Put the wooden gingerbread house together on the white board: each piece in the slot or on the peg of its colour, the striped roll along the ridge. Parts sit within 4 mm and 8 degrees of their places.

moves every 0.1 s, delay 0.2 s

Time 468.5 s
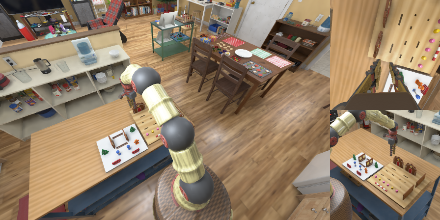C552 R438702423499600500575500433026e486579346

R508501523501514500500
R507503521501510500500
R505506515
R503507507
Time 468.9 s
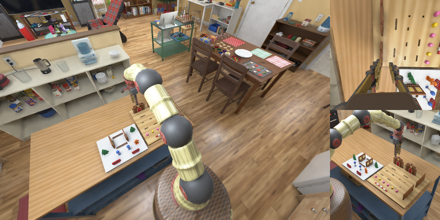C552 R441702435499600500555500416026e488586353

R501504502
hold
hold
R501498498500501500500
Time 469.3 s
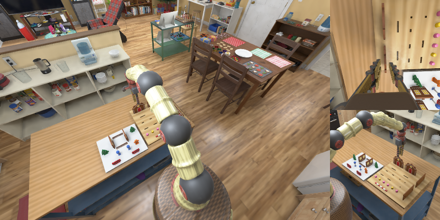C552 R442705438499600500553500415026e488589354

hold
hold
hold
hold
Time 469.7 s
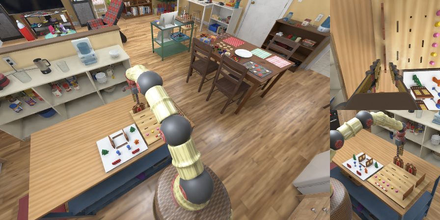C552 R442705438499600500552500414026e488589354

hold
R500497498
hold
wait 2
R501504499
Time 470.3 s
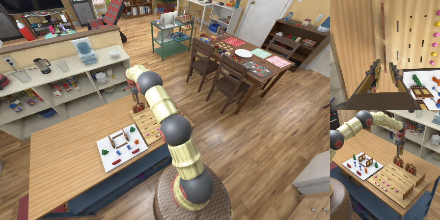C552 R442705438499600500552500415026e487589354

R501509498
R501516498500499500500
R500518499
R501520499
R501518499500500501486
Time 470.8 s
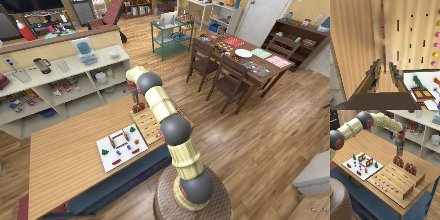C552 R442710438500600500553500415026e487592356

R501513498
R501508499
hold
hold
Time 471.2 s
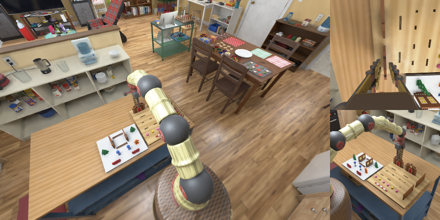C552 R442718438499600500553500415026e486596357

hold
R501498498500500500482
hold
hold
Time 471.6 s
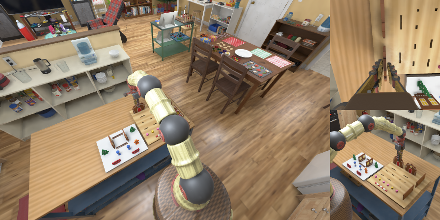C552 R442718438499600500553500415012e486596357

hold
hold
hold
hold
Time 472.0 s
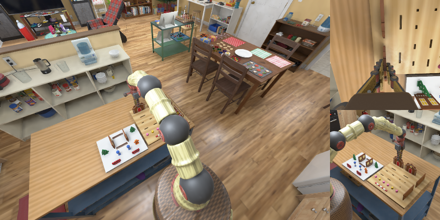C552 R442718438499600500553500415007e486596357

hold
R501492499
R500485498
R496480491
R491480481
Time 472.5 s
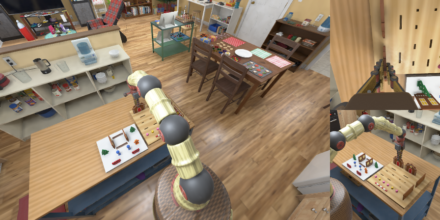C552 R442717438499600500553500415007e487594356

R483483469
R478486460500500499500
R475490455
R474492455
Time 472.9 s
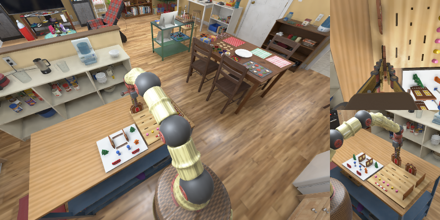C552 R436710429499600500553501415007e483585349

R474494455
R475495455
R476496454
R476496454
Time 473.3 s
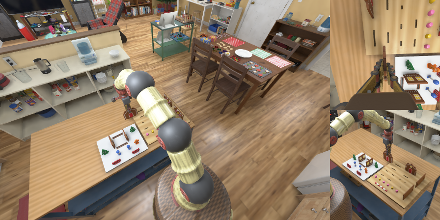C552 R426708413500600501553501415007e480580342

R476498454
R476498456
R478501458
R480503462
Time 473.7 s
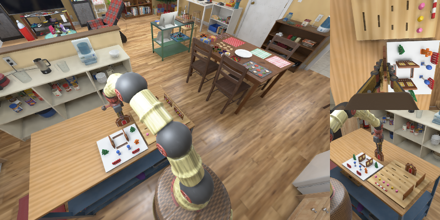C552 R415707394500600501553501415007e474574332

R485506468499500500500
R489508475
R495508485
R500508493
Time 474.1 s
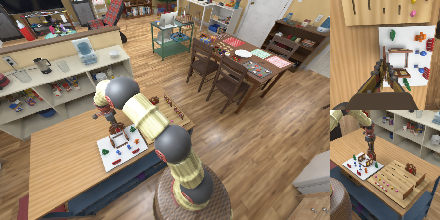C552 R406709378500600500553500415007e469573325

R502504498
hold
hold
hold
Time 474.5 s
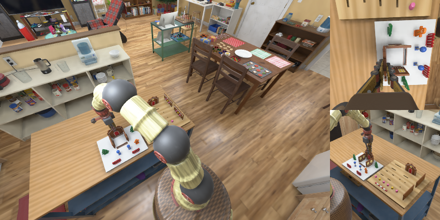C552 R405713373500600500553500415007e467575323

hold
hold
R502499501
hold
R502498500
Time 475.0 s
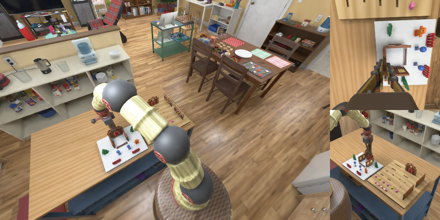C552 R405713374500600500553500415007e467575323

hold
hold
R502499499500501501500
R502500499
R502501499
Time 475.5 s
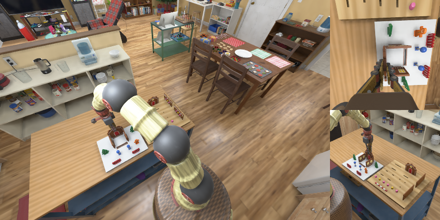C552 R405713374500600500553500415007e467575323

R501501500
R501501500
R501501500
R502502499
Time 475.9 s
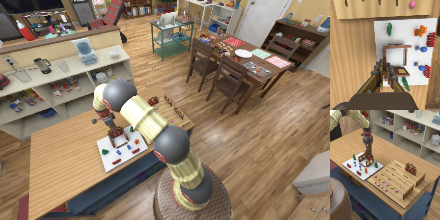C552 R405714373499600499552500414007e467575324

R502502499
R502503500
R501504500
hold
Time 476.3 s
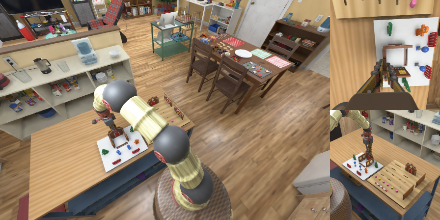C552 R405716373499600500552500414007e467576324

hold
R502498499
hold
hold
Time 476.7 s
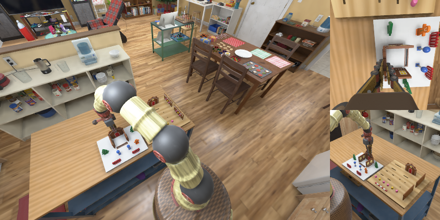C552 R405717373499600499552500414007e466577324

hold
R501498500500500500519
hold
hold
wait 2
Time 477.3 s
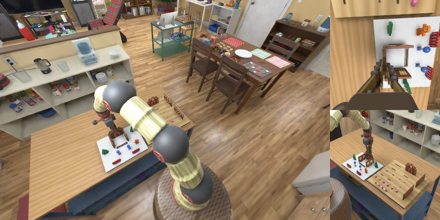C552 R405717373499600500552500415007e466577324

Re496501504
hold
hold
R502499499
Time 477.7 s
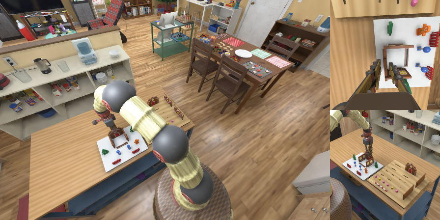C552 R405717373499600500552500415026e466576324

hold
hold
hold
R502491500
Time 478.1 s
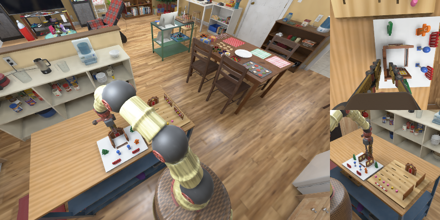C552 R405717373499600500552500415026e466577324

R502483500
R502475500
R503472501
R505474505
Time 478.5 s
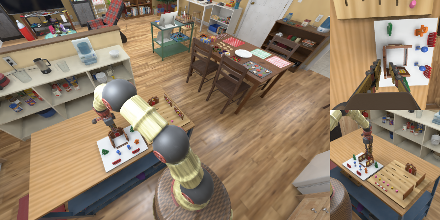C552 R405713373499600500552500415026e467575324

R510479511
R519485522
R528487532
R533490539
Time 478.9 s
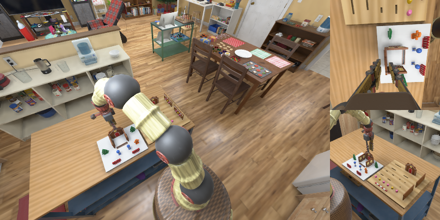C552 R408704377499600500552500415026e471569323

R535492541
R535494540
R534495540
R534496541
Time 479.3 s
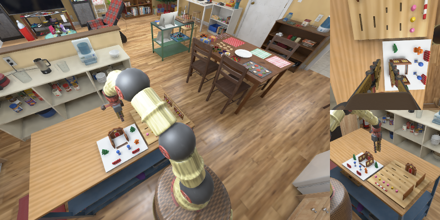C552 R421701393499600499552500415026e478569329

R535497541
R535497541
R535498541
R535498541
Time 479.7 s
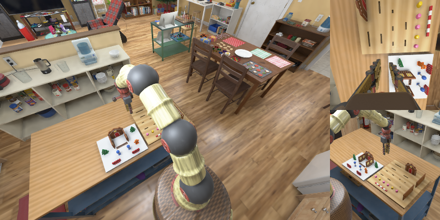C552 R435700410499600499552500415026e485571337

R535498541
R535499541
R534499541
R534500541
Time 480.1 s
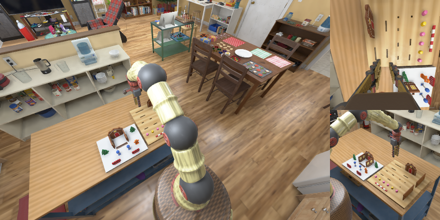C552 R449700428499600499552500415026e491575346

R534501540
R532502538
R529503534
R524505528
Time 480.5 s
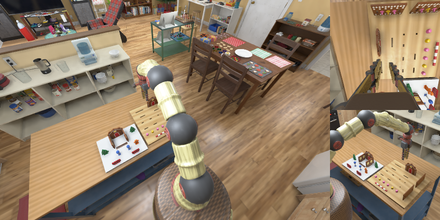C552 R463700445499600499552500415026e498583356

R519507521
R511508512
R505507505
R501503500
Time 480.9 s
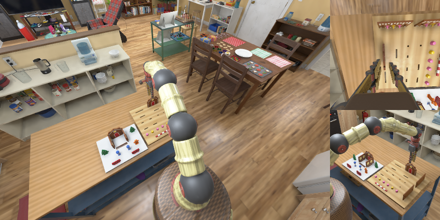C552 R473704457499600499552500415026e503593363

R500500498
hold
hold
hold
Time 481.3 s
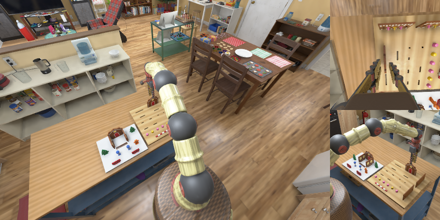C552 R474706458499600500552500415026e504595364

hold
R499498497
hold
R499498497
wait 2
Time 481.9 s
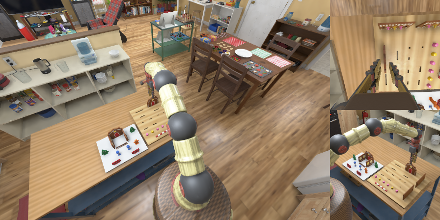C552 R473706457499600500552500415026e503595364

R500506498
R499514499501499500500
R499522498
R499523499500500500486
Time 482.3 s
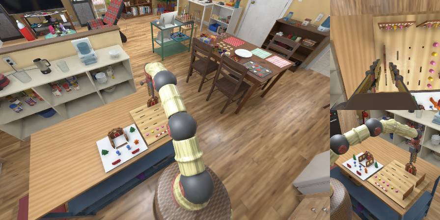C552 R473709458499600500552500415026e503597365

R500520498
R500513498
R500504498501500500500
hold
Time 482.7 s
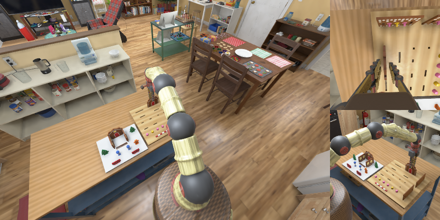C552 R473718457499600499552500415025e502602366

hold
R500498499500500500487
hold
hold
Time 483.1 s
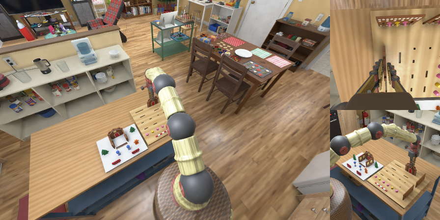C552 R473718457499600500552500415011e502602367

hold
hold
hold
hold
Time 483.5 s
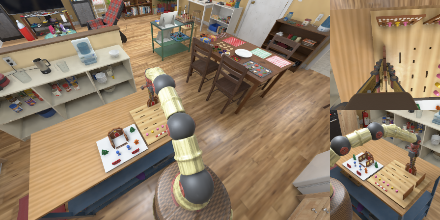C552 R473718458499600500552500415007e502602367

hold
R500491498
R500481497
R497467492
R494459485
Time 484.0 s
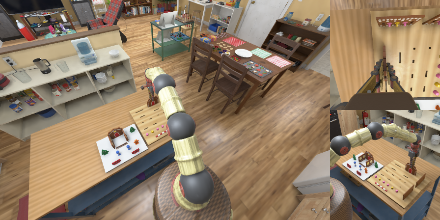C552 R473717457499600500552500415007e502602366

R488460472
R482467461
R478478453
R476485450
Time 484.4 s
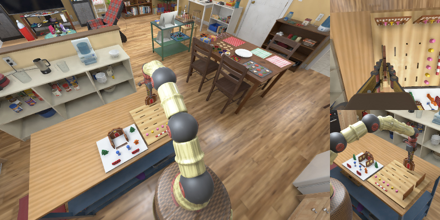C552 R469702449499600501552501415007e502589360

R476491449
R477492450
R477492449
R477492448
